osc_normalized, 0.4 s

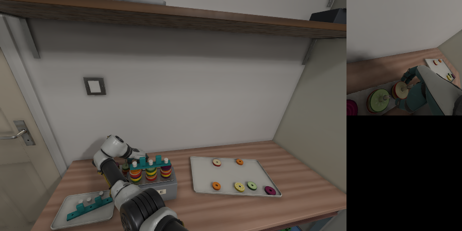R 660 -184 49, -1 1 -100, 19 -98 -1, 46, tips 15 15 125, 24 77 125, 6 77 125, -10 43 56, -22 42 51. Base. Camera 113 -50 622, 76 -48 -44, -52 -86 4

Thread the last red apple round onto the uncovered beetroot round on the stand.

[-0.011, -0.029, 0.401, 0.000, 0.000, 0.000, -0.21, 0.000, -0.012, -0.001, 0.000, 0.025, 0.000, 0.000, 0.026, -0.001, 0.003, -0.006, 0.044, 0.005, -0.016, 0.042, 0.000, 0.000, 0.000]
